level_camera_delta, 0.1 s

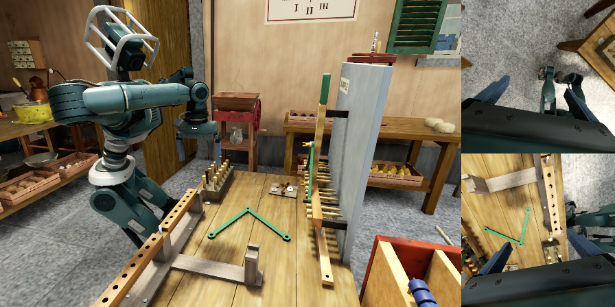R -101 296 705, 0 100 0, -97 0 23, 110. L -242 277 1384, 0 100 0, 21 0 -98, 110. Base. Camera 571, 0 37 93, 100 1 0

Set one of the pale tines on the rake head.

R500500500 L500500500 B501494507
